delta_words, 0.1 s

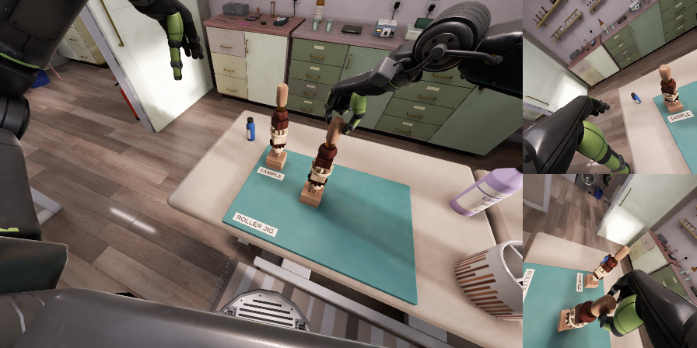R 185 280 385, 0 100 0, -57 0 82, 20, tips 15 23 124, 15 71 125, 6 44 74, -10 40 66, -22 39 59. L -164 173 466, 0 100 0, -16 0 -99, 96, tips 15 12 123, 21 -106 124, 4 -106 125, -13 -107 122, -28 -104 102. Camera 630, 0 78 63, 100 0 0

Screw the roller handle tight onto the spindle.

R down 1 cw 1 close 4t500502501i500495500m499500500r500500500l500500500 L right 0 tipaway 0
